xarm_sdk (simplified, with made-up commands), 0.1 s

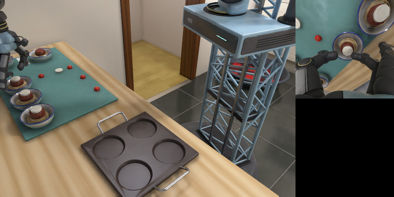R 870 -239 73, 0 0 -100, 63 77 0, 34, tips 0 -30 157, 30 103 172, 0 27 160, -30 102 173. Base. Camera 694 754 552, -31 -75 -59, -92 39 -1
arm.set_servo_cartesian([869.8, -238.5, 73.3, 179.7, -0.1, 140.6])
arm.set_gripper_position(190)
arm.move_thumb(0.0, -30.2, 157.4)
arm.move_index(30.3, 102.8, 172.3)
arm.move_middle(0.0, 27.2, 159.9)
arm.move_ring(-30.3, 102.4, 172.6)
base.move(0.0, 0.0, 0.0)

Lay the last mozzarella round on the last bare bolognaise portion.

arm.set_servo_cartesian([814.4, -267.9, 85.5, 179.8, -0.1, 147.7])
arm.set_gripper_position(244)
arm.move_thumb(0.0, -35.0, 157.4)
arm.move_index(30.3, 119.5, 161.5)
arm.move_middle(0.0, 32.0, 159.9)
arm.move_ring(-30.3, 120.0, 161.2)
